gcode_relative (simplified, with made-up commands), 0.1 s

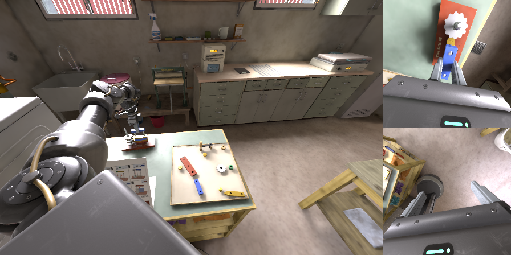R 450 -468 1202, 0 0 -100, 0 -100 0, 110. L 452 725 942, -4 -3 -100, 69 72 -5, 22. Base. Head 35 41. Camera 119 48 1544, 61 43 -66, 57 -82 0

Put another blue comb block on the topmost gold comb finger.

T2 G91 G1 X-0.1 Y-0.1 Z-4.5 A0.6 B-0.4 C0.0 S0.3
